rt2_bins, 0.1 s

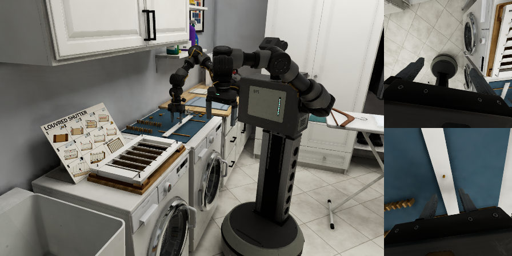R 232 -603 62, 0 0 -100, -37 93 0, 51. L 605 59 335, 0 0 -100, 0 -100 0, 110. Base. Camera 1409 673 692, -67 -64 -37, -69 72 0

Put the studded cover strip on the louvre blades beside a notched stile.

0 124 126 123 128 128 128 137 128 128 128 128 128 128 0 128 128 128
